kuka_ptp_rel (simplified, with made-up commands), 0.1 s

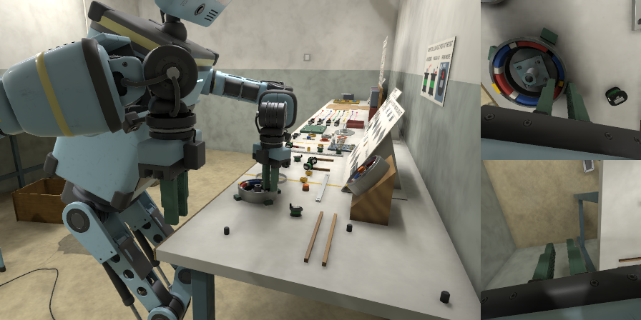R joints 135 109 -99 136 93 -101 -145, 267 -464 168, -1 1 -100, 13 99 1, 21. L joints 104 13 -94 108 -102 87 -37, 384 -10 48, -1 -1 -100, 74 -68 0, 21. Torso joints 415. Base. Camera 433 -896 385, -15 95 -28, 99 15 0

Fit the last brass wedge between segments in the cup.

R: PTP_REL {A1 0.01, A2 -0.04, A3 0.01, A4 0.04, A5 0.02, A6 -0.02, A7 0.07}
L: PTP_REL {A1 0.69, A2 1.50, A3 0.78, A4 1.24, A5 0.88, A6 0.61, A7 0.57}
